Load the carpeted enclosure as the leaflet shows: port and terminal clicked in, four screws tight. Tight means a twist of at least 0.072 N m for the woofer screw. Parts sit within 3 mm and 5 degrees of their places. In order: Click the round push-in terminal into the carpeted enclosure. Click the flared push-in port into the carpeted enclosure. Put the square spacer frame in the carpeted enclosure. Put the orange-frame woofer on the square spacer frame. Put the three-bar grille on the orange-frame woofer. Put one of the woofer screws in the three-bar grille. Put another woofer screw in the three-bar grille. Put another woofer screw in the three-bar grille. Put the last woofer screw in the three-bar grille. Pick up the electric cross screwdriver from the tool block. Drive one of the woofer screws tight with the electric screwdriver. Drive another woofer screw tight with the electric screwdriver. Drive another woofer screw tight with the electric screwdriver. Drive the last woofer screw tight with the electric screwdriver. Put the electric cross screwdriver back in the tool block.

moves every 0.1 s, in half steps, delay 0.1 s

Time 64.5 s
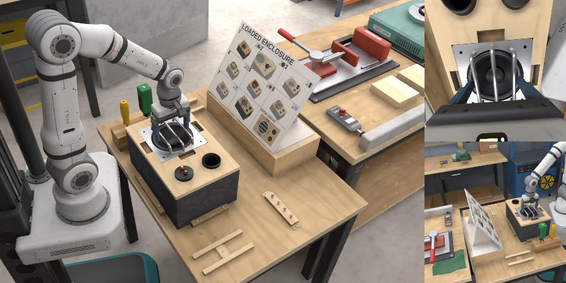C545 R473739502500600501416501446100e416625456

hold
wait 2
R503472500
R508448497500500500460
R534440486500500500460
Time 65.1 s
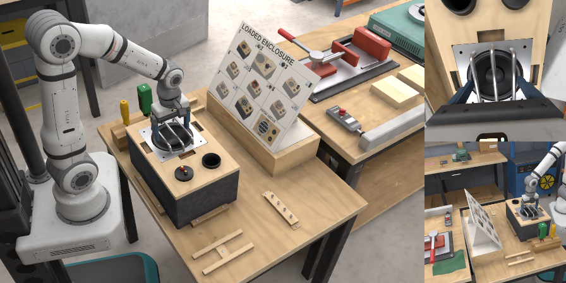C545 R473738502500600501416501446100e415625455

R564452476500500500460
R593472468499500501460
R606488461500500500460
R612498458500500500460
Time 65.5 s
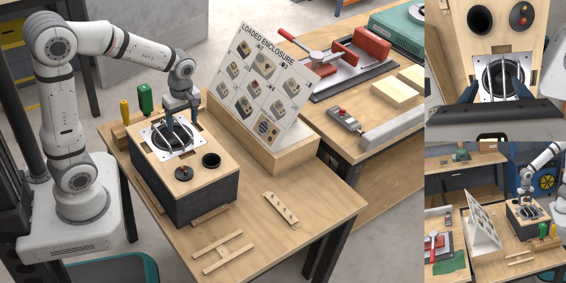C545 R484727498500600501416501446071e417625454

R610502457499500499460
R612504458
R612504458
R613508457
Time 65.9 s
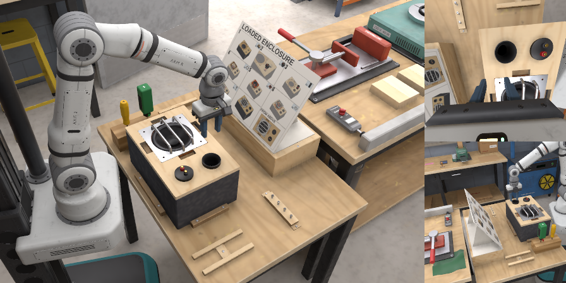C545 R507727490500600501416500446035e431627458

R612514458
R607526460
R603536461
R597550464
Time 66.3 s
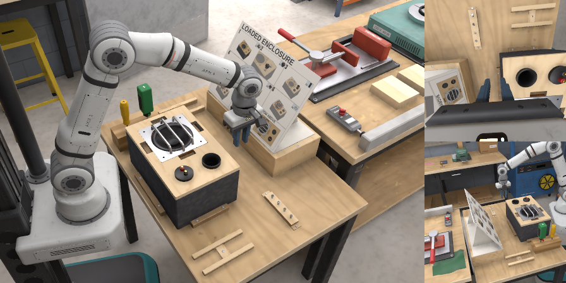C545 R530730481500600501416500446022e449634459

R588562468
R573578474
R561588479
R545600483
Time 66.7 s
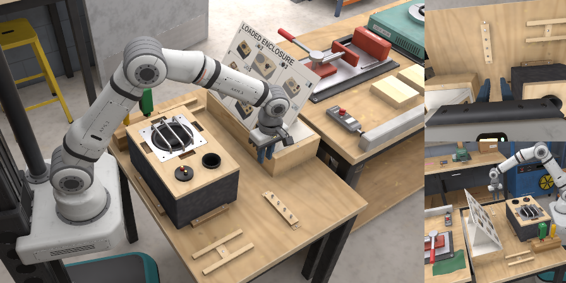C545 R548742474500600500416500446022e466644459

R532608487
R521610493
R513600496
R504574499
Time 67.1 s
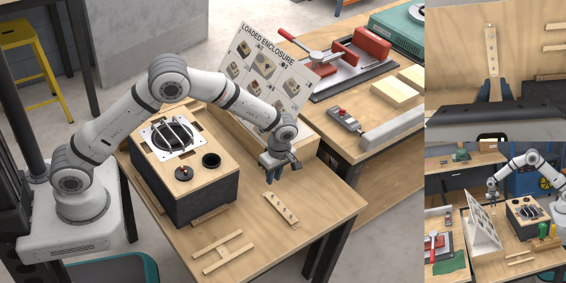C545 R556763471500600500416500446022e479655460

R500544500
R499518501
hold
hold
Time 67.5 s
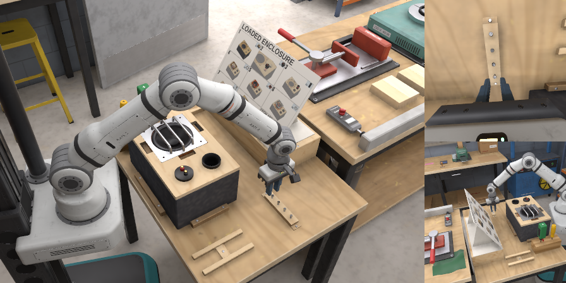C545 R557774471501600500416501446022e484661460

hold
hold
R501510496
R504522493
R504526493
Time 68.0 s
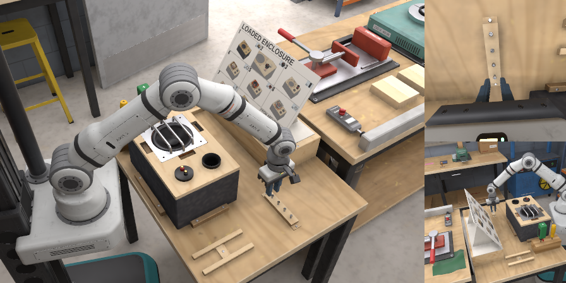C545 R557775471501600500416501446022e484661460

R503520497
R500510500
hold
hold
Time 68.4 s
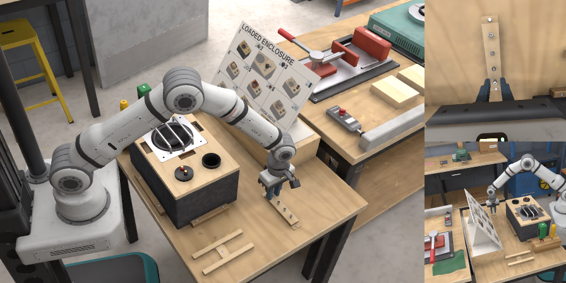C545 R558779470501600500416501446022e486663460

hold
hold
R500500500500500500478
hold
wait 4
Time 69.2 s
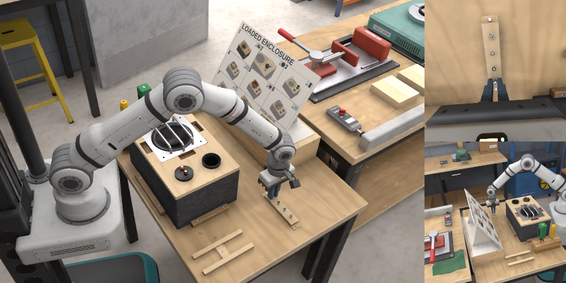C545 R558779470501600500416501446008e486663460

hold
hold
R500478500
R500454500
R497428500
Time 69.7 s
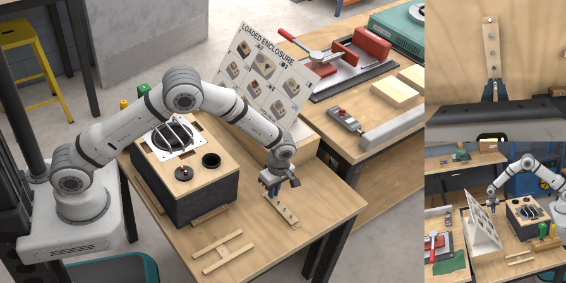C545 R558776470501600500416501446008e486663460

R492416503
R483402509
R469396514
R451398521
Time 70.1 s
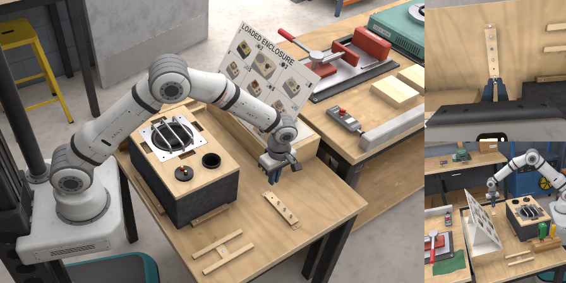C545 R555758471501600500416501446008e478654459

R436408527
R424422534
R412434540
R404448543
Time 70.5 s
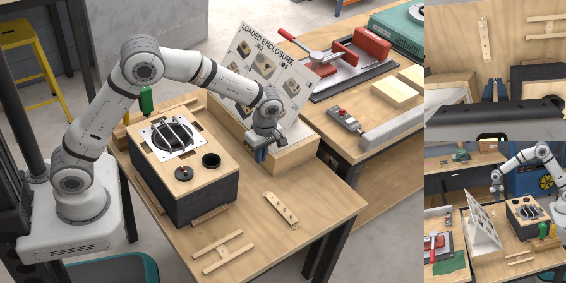C545 R541741477501600500416501446008e463642460

R400456544
R398464546
R398468546
R396472546
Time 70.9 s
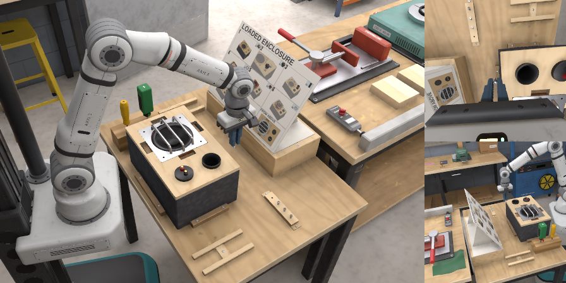C545 R520732486501600500416501446008e445632460

R397478544
R407498540
R425518533
R458530520
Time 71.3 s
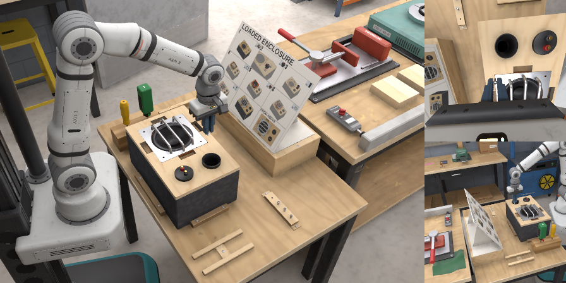C545 R500730495501600500416501446008e429627459

R483528509
R497518503
hold
R500500500
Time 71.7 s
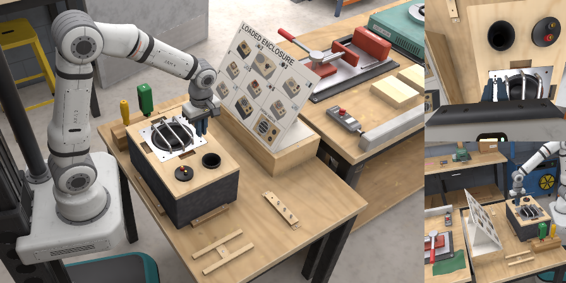C545 R497734497500600500416501446008e428627460

hold
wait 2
R500510500
R499520499
R500526500
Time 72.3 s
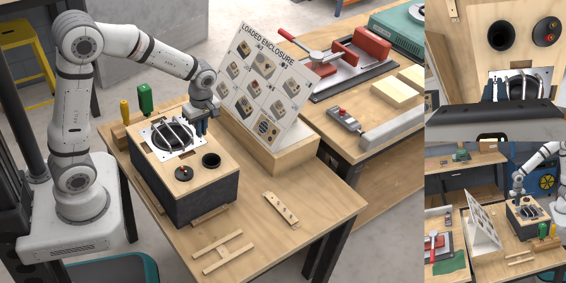C545 R497736497500600500416501446008e428627460

R500526500
R499524501
R499522501
R500514500
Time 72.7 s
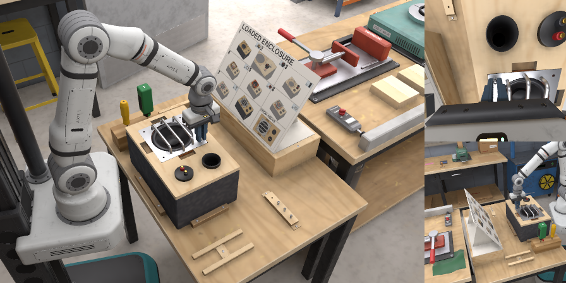C545 R497741497500600500416501446008e431628461

hold
hold
R499500499500500500510
R499500499500500500509
hold
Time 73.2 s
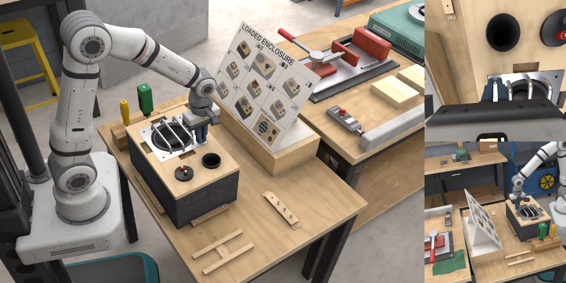C545 R497742497500600501416501446008e432628462

hold
R500500500
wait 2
R503478497
R511456494500500500505
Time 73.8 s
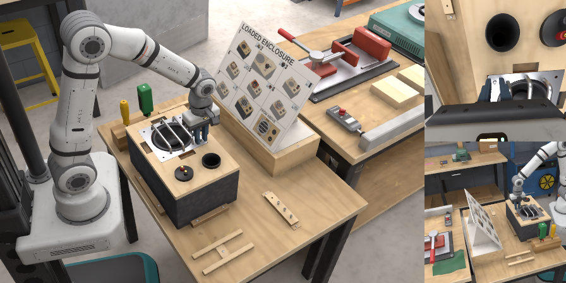C545 R497742497500600501416501446017e432628462

R538454481
R568472466
R590494454
R596508451
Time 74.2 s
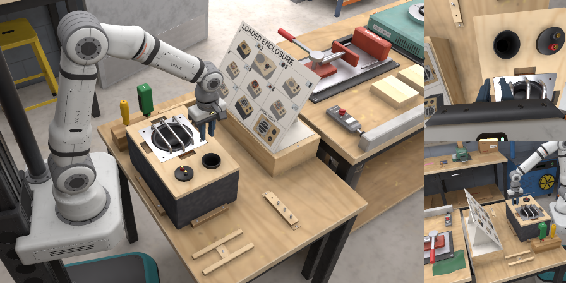C545 R504734493501600501416501446022e433628460

R597516450
R599520449
R599522449
R597524450
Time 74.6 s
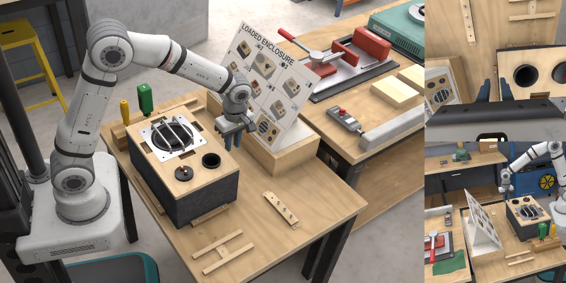C545 R524737483500600501416500446022e447633460

R596530451
R593540451
R587552454
R580564459
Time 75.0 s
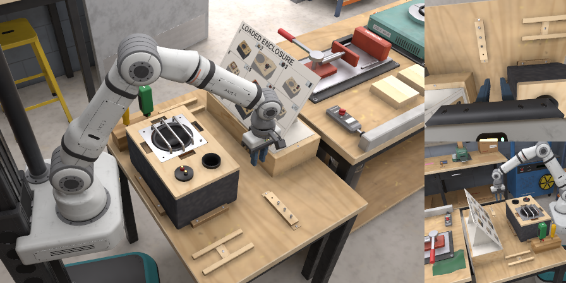C545 R544743473500600501416500446022e464642458

R568574466
R555584473
R538594481
R524598487
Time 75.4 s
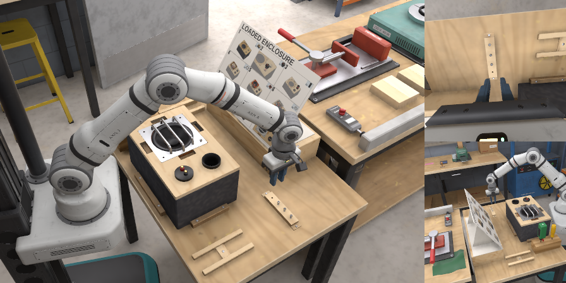C545 R558757465500600500416500446022e479654456

R511586494
R504566499
R500544500
R499530501
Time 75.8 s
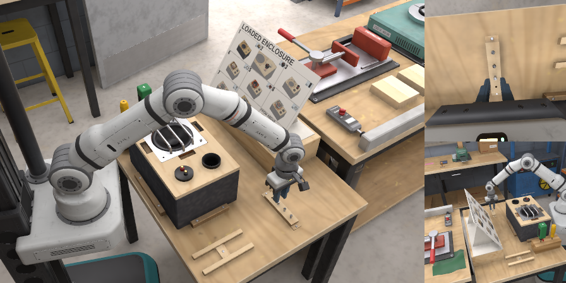C545 R562775463500600500416500446022e487664456

R497516500500502500500
hold
R500498500
hold
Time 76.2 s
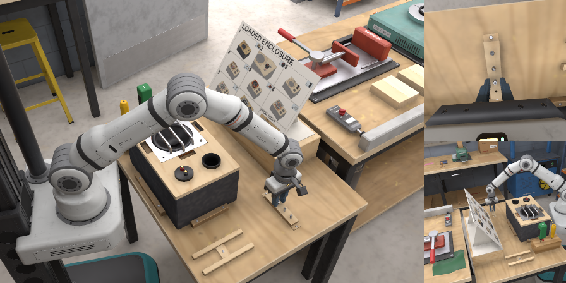C545 R562779463500600500416500446022e488666456

hold
hold
R500500500500500500478
hold
hold
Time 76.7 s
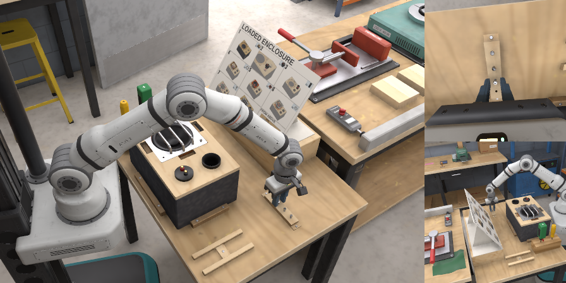C545 R562779464500600500416500446018e488666456

hold
hold
hold
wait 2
R500478500
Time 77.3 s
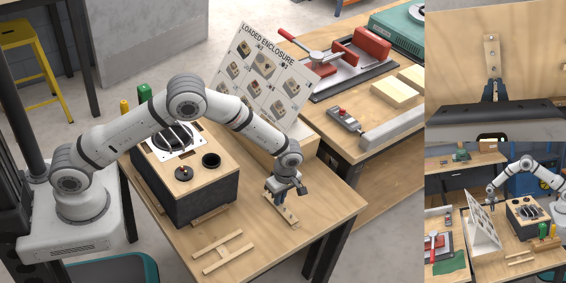C545 R562779464500600500416500446008e488666456

R500454500
R496430501
R492420506
R482410516
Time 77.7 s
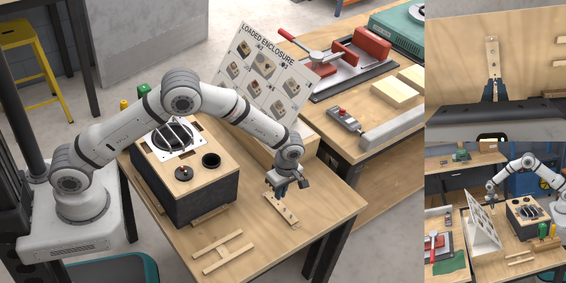C545 R562769464501600500416501446008e485662456

R468406524
R451410536
R439420544
R430432554
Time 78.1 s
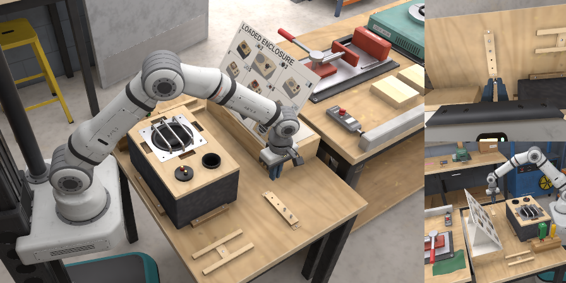C545 R554750470501600500416501446008e475651458

R421440560
R415450563
R413458565
R411468567
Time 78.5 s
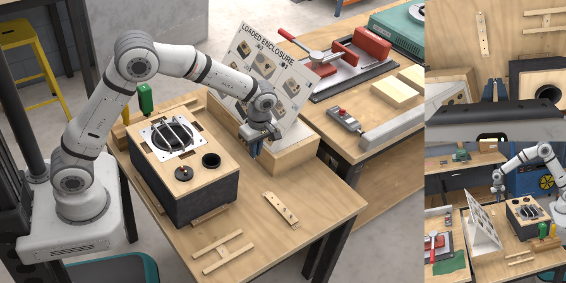C545 R537739482501600500416501446008e460640461

R410472568
R408476570
R408478570
R408480570
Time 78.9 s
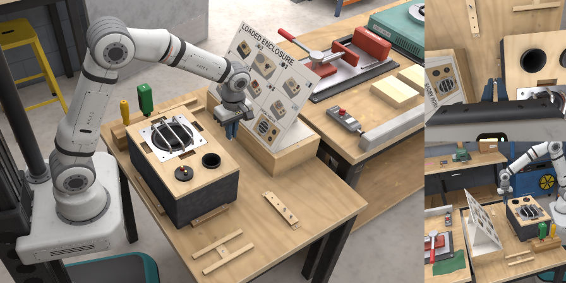C545 R518733496501600500416501446008e445633464

R407480568
R406480570
R407480571500498500500
R407482571
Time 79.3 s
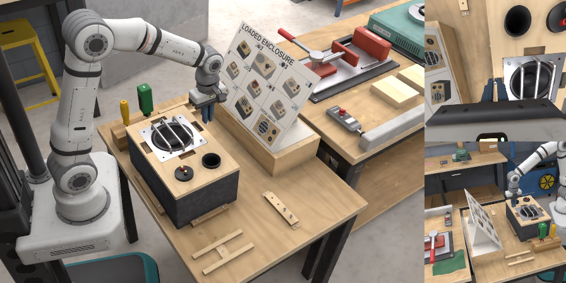C545 R499729510501600500416501446008e433629465

R410488568
R420508561
R437526550
R462534530
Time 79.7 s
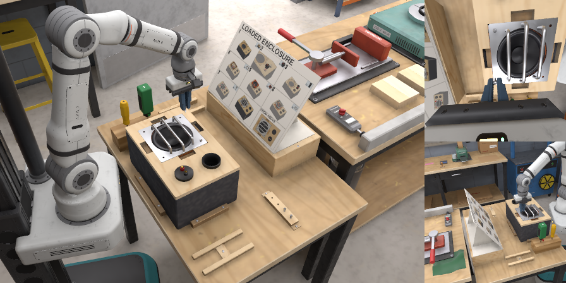C545 R481729523501600500416501446008e424627465

R486528511
R499516501
R500506500
hold
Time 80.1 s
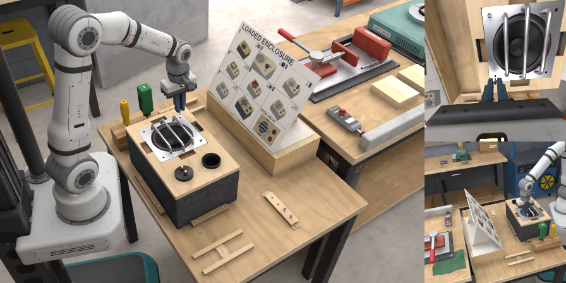C545 R478734526500600500416500446008e425627468

hold
hold
R499512501
R499524501
R499528501
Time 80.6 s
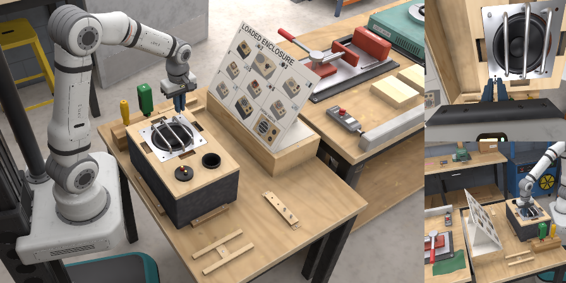C545 R478735526500600500416501446008e425628468

R500526500
R499524499
R500524500
R500516500
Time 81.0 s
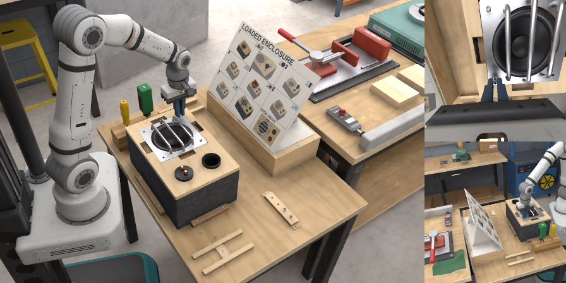C545 R478740526501600501416501446008e427628470

hold
R497502500
hold
R497502500501500501510
R497502500501500501509
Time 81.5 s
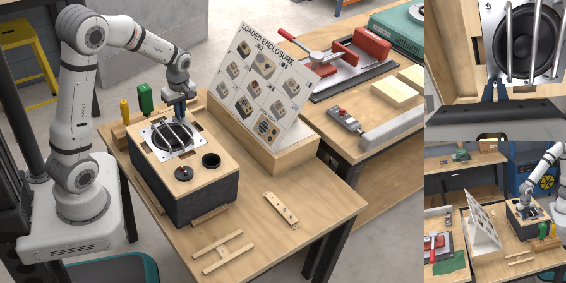C545 R478742526501600500416501446008e428629471

hold
hold
hold
hold
hold
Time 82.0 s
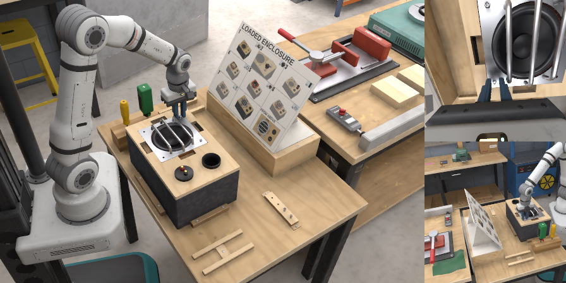C545 R478742526500600501416501446017e428629471

hold
R503476497
R511454491500500500505
R535452473
R561468453
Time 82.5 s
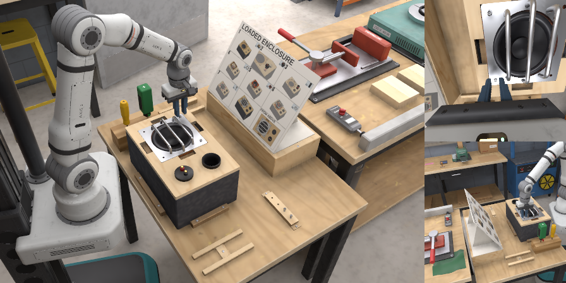C545 R479736525500600501416501446018e426628469

R582486437
R587500432
R589510430
R589514430
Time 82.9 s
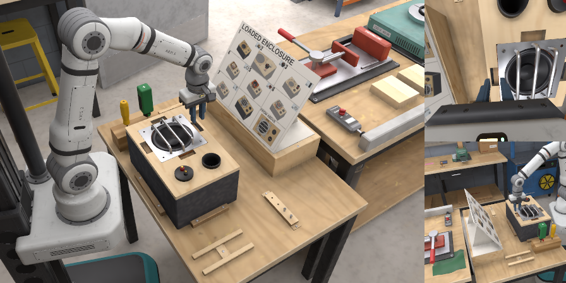C545 R496734512500600501416501446022e430628466

R589514427
R589514427
R589512430
R590514432
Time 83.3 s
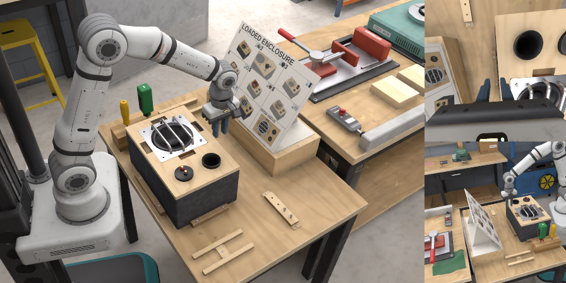C545 R514737497500600501416501446022e441631464

R589514430
R589516430
R589518430
R589524430
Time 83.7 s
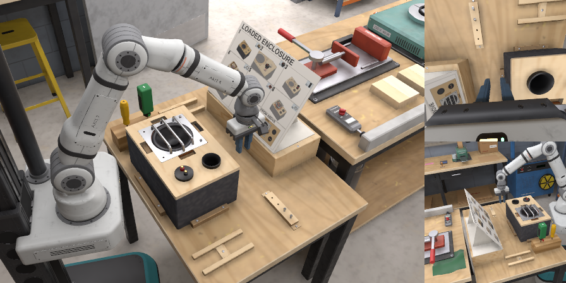C545 R532739483500600501416501446022e453636462

R586530430
R583536433
R580546436
R576556440
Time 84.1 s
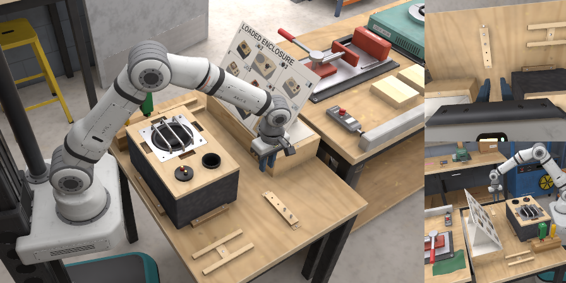C545 R550746469500600501416501446022e467644458

R566570447
R556580457
R542588469
R527592479
